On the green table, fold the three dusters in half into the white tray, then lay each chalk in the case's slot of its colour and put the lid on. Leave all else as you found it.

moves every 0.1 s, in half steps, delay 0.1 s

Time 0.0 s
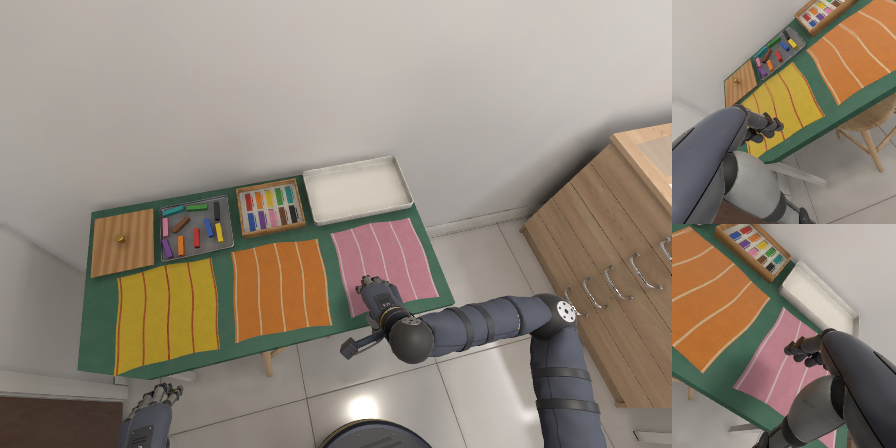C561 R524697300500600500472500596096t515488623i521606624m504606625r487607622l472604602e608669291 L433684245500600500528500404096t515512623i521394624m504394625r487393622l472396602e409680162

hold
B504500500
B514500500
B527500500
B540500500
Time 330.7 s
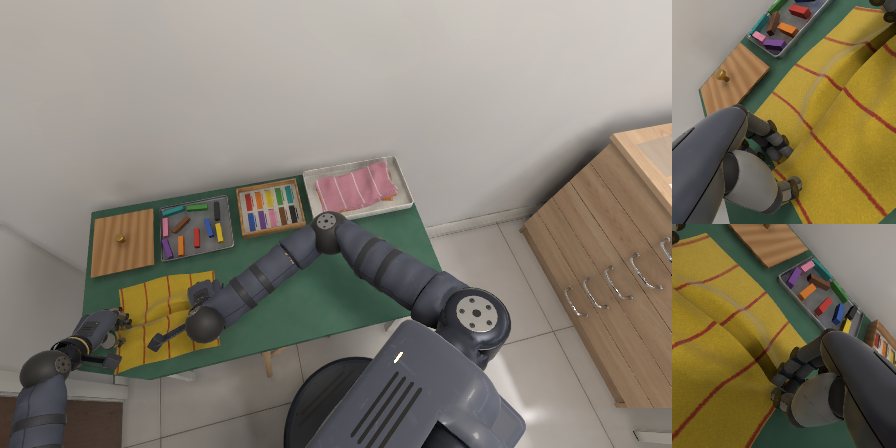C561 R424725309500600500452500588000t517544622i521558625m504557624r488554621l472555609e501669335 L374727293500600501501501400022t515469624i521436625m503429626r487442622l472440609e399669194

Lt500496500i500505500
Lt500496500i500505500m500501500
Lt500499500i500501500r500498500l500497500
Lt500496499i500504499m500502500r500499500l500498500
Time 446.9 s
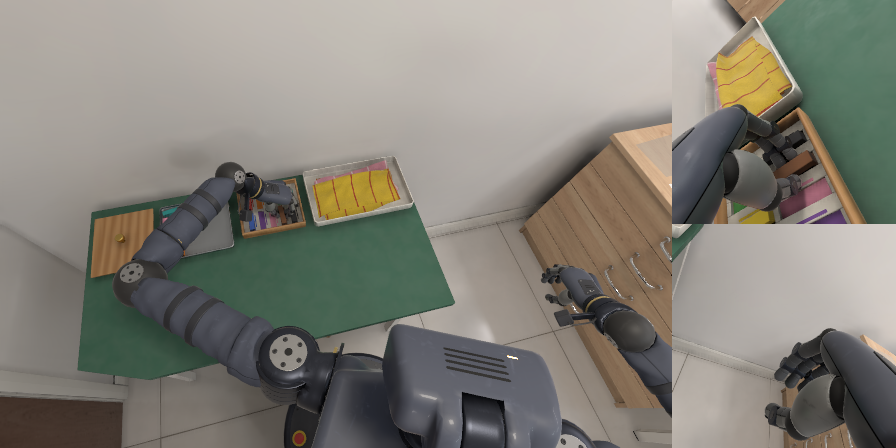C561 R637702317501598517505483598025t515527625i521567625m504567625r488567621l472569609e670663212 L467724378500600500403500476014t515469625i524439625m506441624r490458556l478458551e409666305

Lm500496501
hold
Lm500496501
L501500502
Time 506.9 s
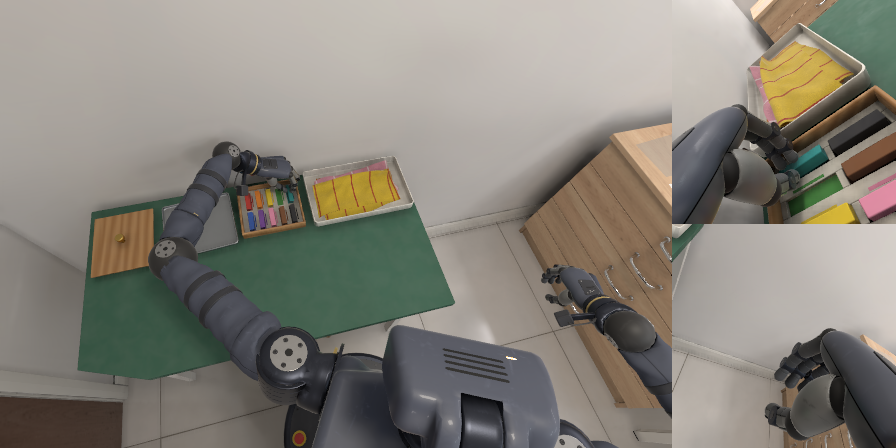C561 R637702317501598517505483598025t515527625i521567625m504567625r488567621l472569609e670664212 L469723400519598505404519477005t515463624i524443625m506442626r490459561l479459555e420672320

L497498499t500502500i500498500m500499500
L497496499t500501500i500499500
L497494499t500502500i500498500m500498500
L500490500t500502500
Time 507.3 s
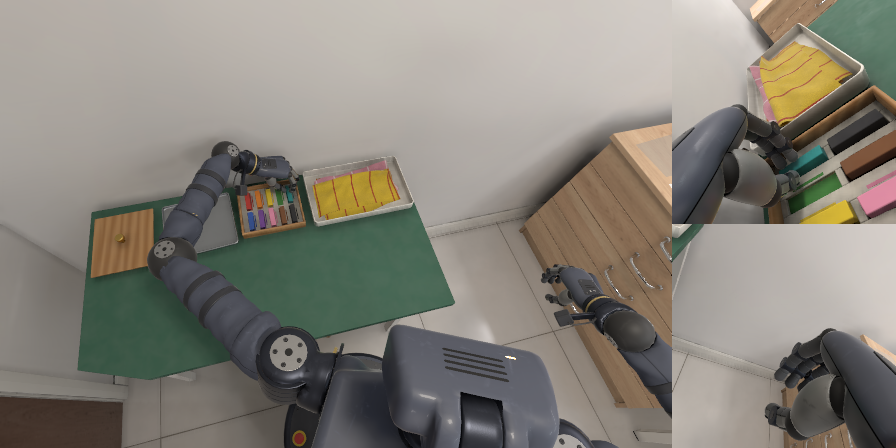C561 R637702317501598517505483598025t515527625i521567625m504567625r488567621l472569609e670664212 L468722400518598504404519477008t515464624i524441625m506441626r490459561l479459555e419672320

L500486500t500505500i500497500m500496500r500500501l500500501
L500482500r500500502l500501502
L500478500m500498499r500501503l500502503
L500478500i500499501r500501503l501501503
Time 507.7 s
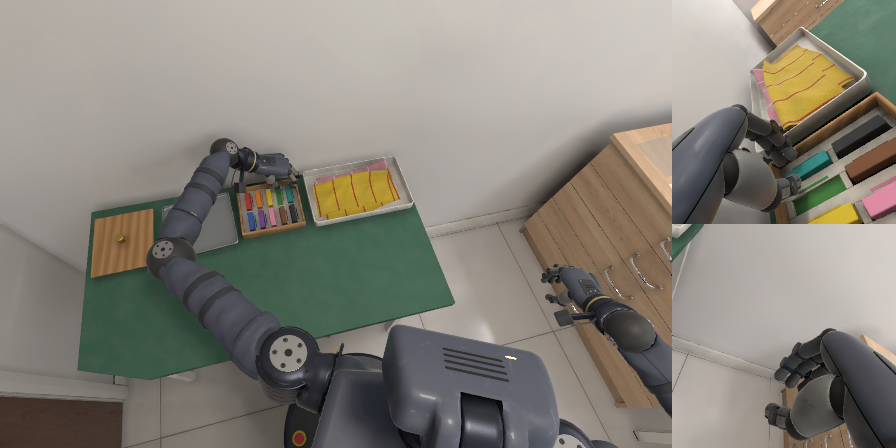C561 R637702317501598517505483598025t515527625i521567625m504567625r488567621l472569609e670664212 L468719400518598504404519477015t515468624i524439625m506437626r490459562l478460556e419671320

L500480500i500499501r500500502l500500502
L500482500r500500502l500500502
L500490500l500500501
L500496500
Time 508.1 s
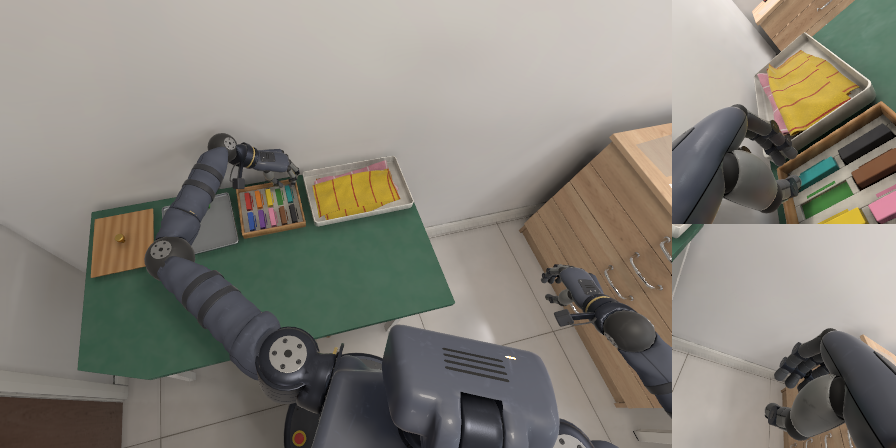C561 R637702317501598517505483598025t515527625i521567625m504567625r488567621l472569609e670664212 L468715400518598504404519477017t515469624i524437626m506437625r490460565l478461559e419670319

hold
hold
L496500499500498500500
L490500497498494501500t500501500
L483500495498488501500
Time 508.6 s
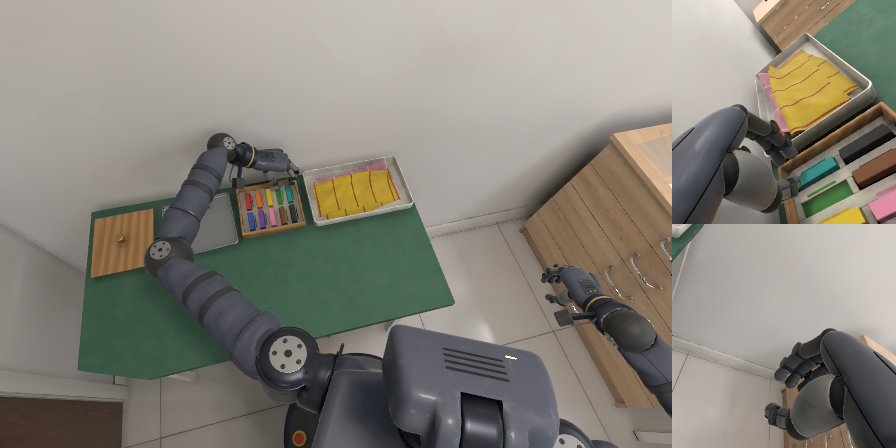C561 R637702317501598517505483598025t515527625i521567625m504567625r488567621l472569609e670664212 L468715400518598504405519476017t515469624i524437626m506437625r490460566l479461559e419670319

L479500495498484501500
L472498493498482501500
L468498492499478503500i500499500
L461498490497474503500
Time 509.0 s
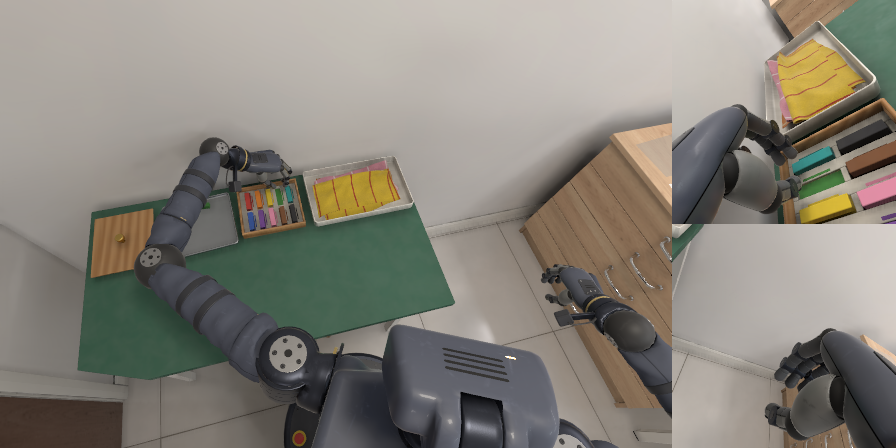C561 R637702317501598517505483598025t515527625i521567625m504567625r488567621l472569609e670664212 L462714399517598505408517464018t515470624i524437626m506437625r490460566l479461559e415669315

L456500490497470503500
L454500489496466501500
L451500487496464501500
L449500488497464503500
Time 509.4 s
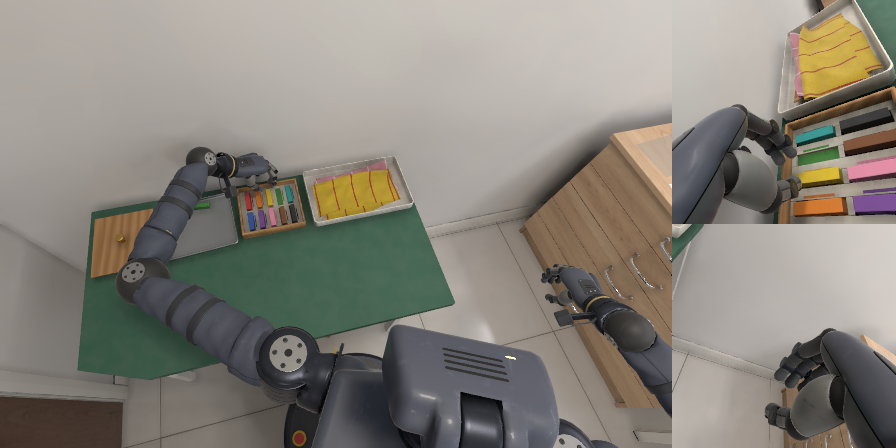C561 R637702317501598517505483598025t515527625i521567625m504567625r488567621l472569609e670664212 L452714397514599506420515442018t515470624i524437626m506437625r490460566l479461559e410667306

L452500489495464504500
L452502489495464504500
L452502489497464503500
L451502487497464503500
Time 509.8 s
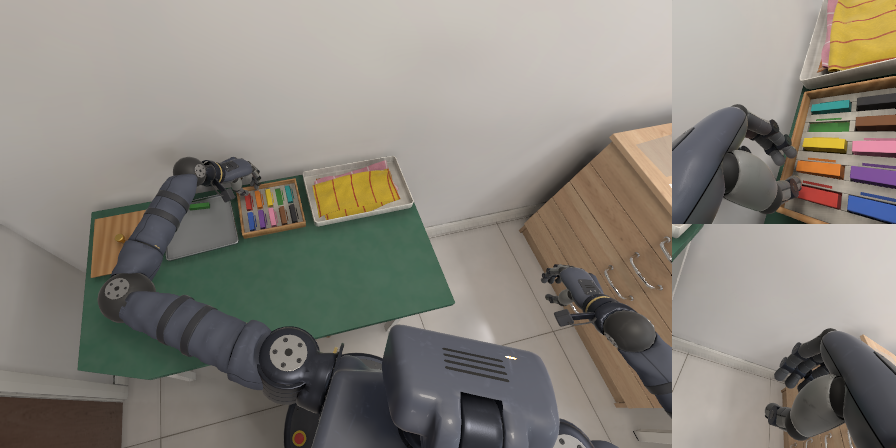C561 R637702317501598517505483598025t515527625i521567625m504567625r488567621l472569609e670664212 L441715394509599506438511422018t515470624i524437626m506437625r490460566l479461559e406664298

L451500487495464504500
L452500489495464504500
L452502491497464503500
L452502489497464503500
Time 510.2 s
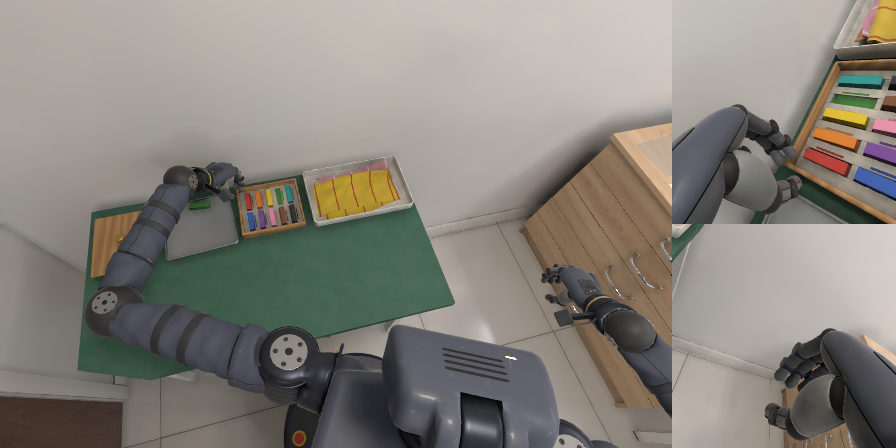C561 R637702317501598517505483598025t515527625i521567625m504567625r488567621l472569609e670664212 L430715391505600505462507408018t515470624i524437626m506437625r490460566l479461559e404662291

L452500489496466501500
L452500489496466501500
L452502489495464504500
L454504490495466504500
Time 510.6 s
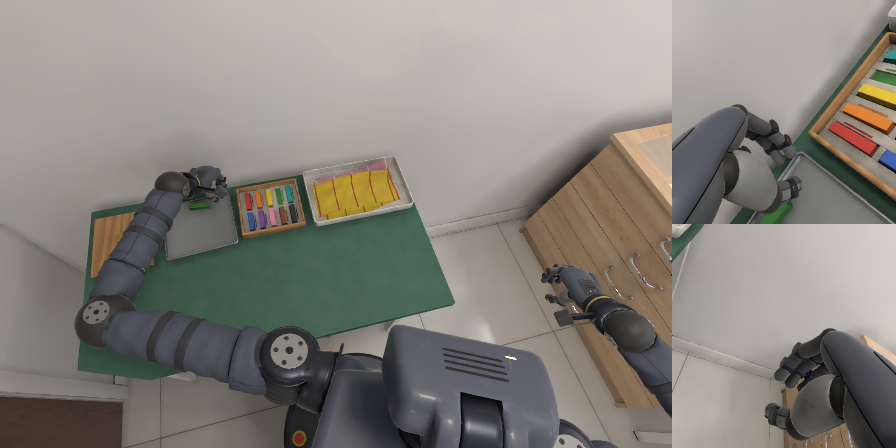C561 R637702317501598517505483598025t515527625i521567625m504567625r488567621l472569609e670664212 L419715389503600503488503401018t515470624i524437626m506437625r490460566l479461559e403660286

L456508490497470503500
L458514489497476503500
L461520490497480503500
L468524494498484501500
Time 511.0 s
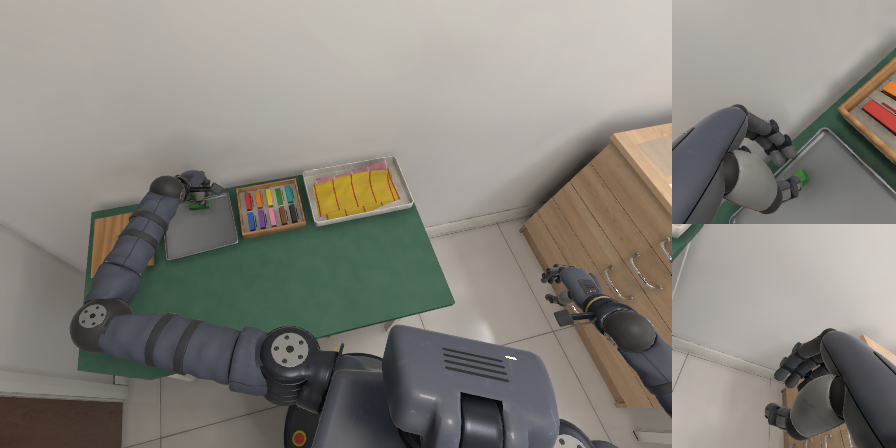C561 R637702317501598517505483598025t515527625i521567625m504567625r488567621l472569609e670664212 L410718387500600501510501400018t515470624i524437626m506437625r490460566l479461559e402659283

L477524495498490501500
L489518498
L499514498
L502508499
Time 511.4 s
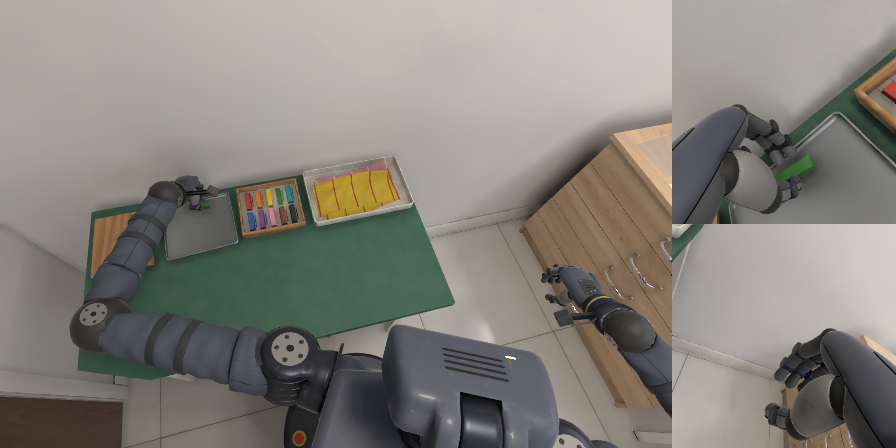C561 R637702317501598517505483598025t515527625i521567625m504567625r488567621l472569609e670664212 L405722386500600500516500401018t515470624i524437626m506437625r490460566l479461559e402659283

hold
hold
L500502500
L500506500500498500500
L500508500
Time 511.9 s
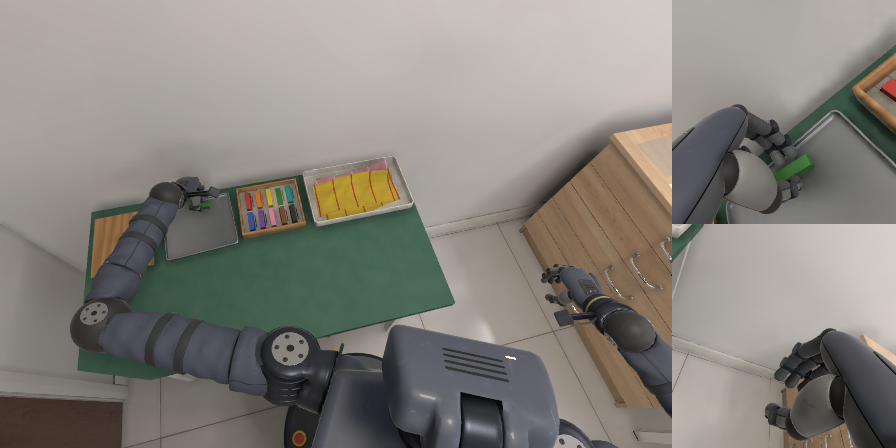C561 R637702317501598517505483598025t515527625i521567625m504567625r488567621l472569609e670664212 L406723386500600500516500401018t515470624i524437626m506437625r490460566l479461559e402659284

L500506500
L500506500
hold
L500502500
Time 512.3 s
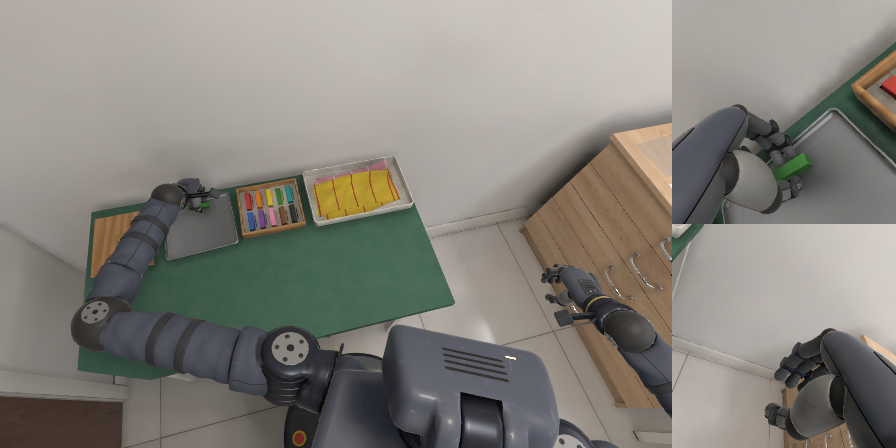C561 R637702317501598517505483598025t515527625i521567625m504567625r488567621l472569609e670664212 L406725386500600500517500401018t515470624i524437626m506437625r490460566l479461559e402659284

hold
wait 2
Lt500495500i500506500m500504500
hold
Li500506499m500504500
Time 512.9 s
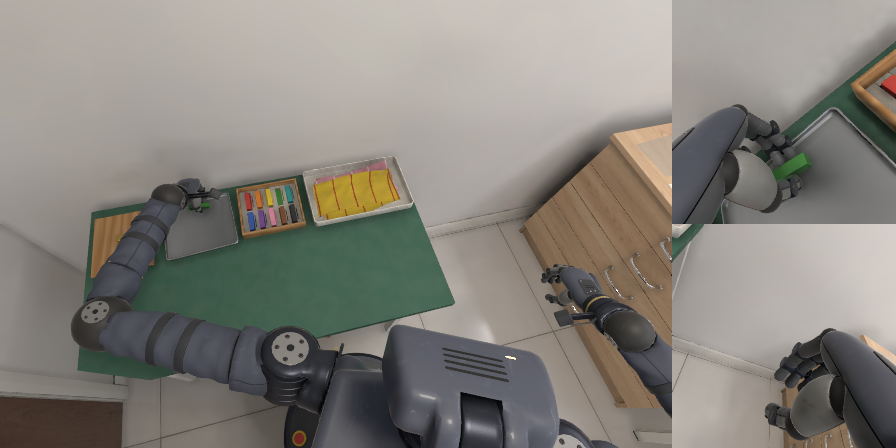C561 R637702317501598517505483598025t515527625i521567625m504567625r488567621l472569609e670664212 L406725386500600500517500401013t515467624i524439626m506439625r490460566l479461559e402659284

Lt500501500i500501499
Lt501495498i499503499
Lt501490497i499504499m500502499r500500498l500500498
Lt501487496i499506498m500504498r500500497l501500497
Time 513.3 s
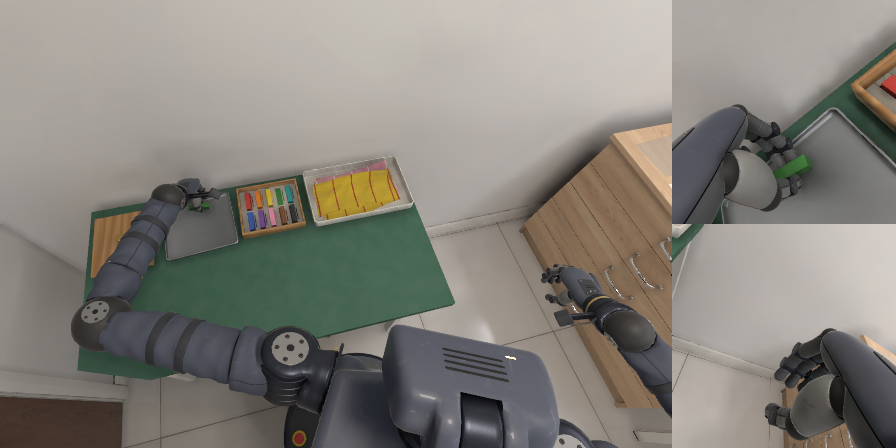C561 R637702317501598517505483598025t515527625i521567625m504567625r488567621l472569609e670664212 L406725386500600500517500401011t515467624i524441625m506440625r490460566l479461559e402659284

hold
Li499507498m499505498r500500497l501499497
Li499506498r500500497
Ll500500498
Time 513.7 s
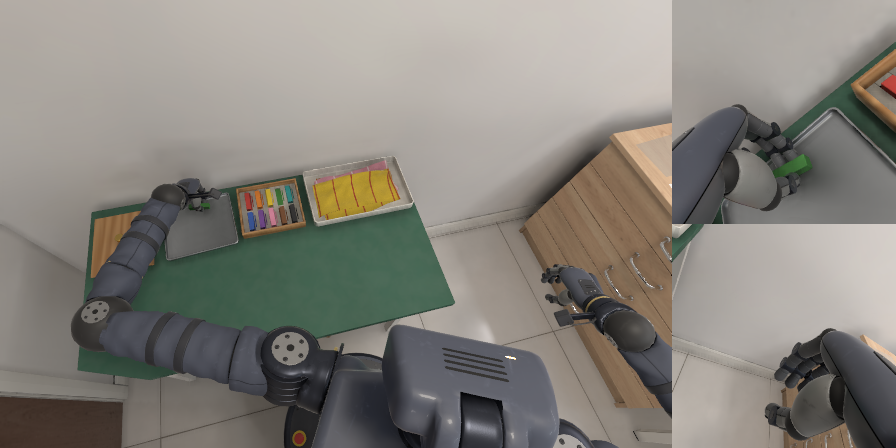C561 R637702317501598517505483598025t515527625i521567625m504567625r488567621l472569609e670664212 L406725386500600500517500401010t515466624i524442625m506440625r490460562l479460556e402659284

Lr500500497l500500498
hold
L500496500r500499497l500499498
L500488500
L503480501
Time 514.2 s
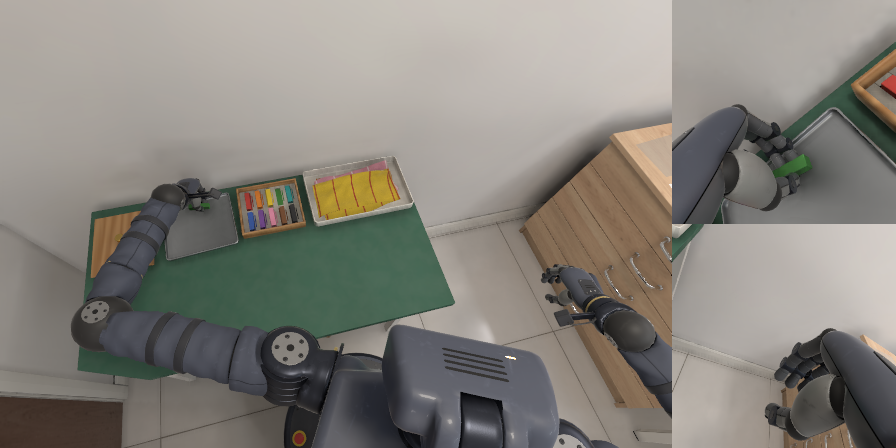C561 R637702317501598517505483598025t515527625i521567625m504567625r488567621l472569609e670664212 L406725386500600500517500401010t515466624i524442625m506440625r491460558l479460553e402659284

L506474500t502489497r499499499l500499499
L513472502500508500500
L522476503500518500500
L532478506500526500500r500498499
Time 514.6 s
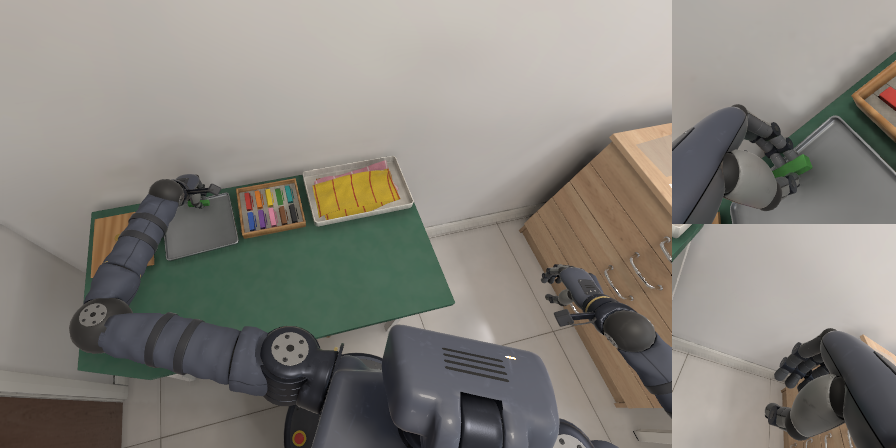C561 R637702317501598517505483598025t515527625i521567625m504567625r488567621l472569609e670664212 L407720386500600500514500401010t515466624i524442625m506440625r490459557l478459551e402658283

L541478507500530500500
L547480507500532500500
L549486506500534500500
L547492507500536500500
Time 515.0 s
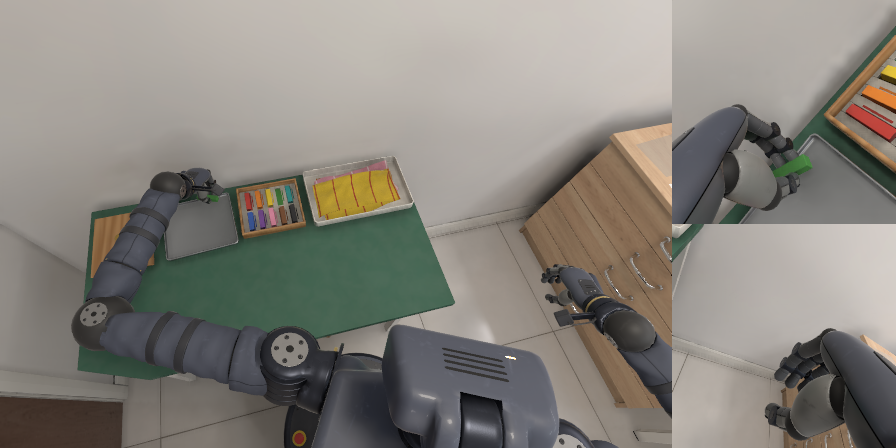C561 R637702317501598517505483598025t515527625i521567625m504567625r488567621l472569609e670664212 L416715387499600500492500400010t515466624i524442625m506440625r490457556l478459551e402659285

L545498508499536498500
L547500507499536498500
L546500505500536500500
L546500505500536500500
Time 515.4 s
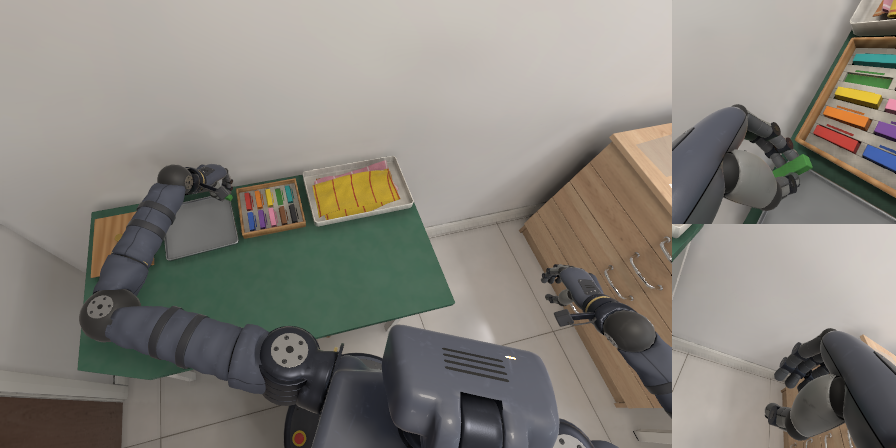C561 R637702317501598517505483598025t515527625i521567625m504567625r488567621l472569609e670664212 L426714389500600500465500406010t515466624i524442625m506440625r490457556l478459551e403661289

L545500508500536500500
L545500508500536500500
L547500507499534498500
L547500507499534498500
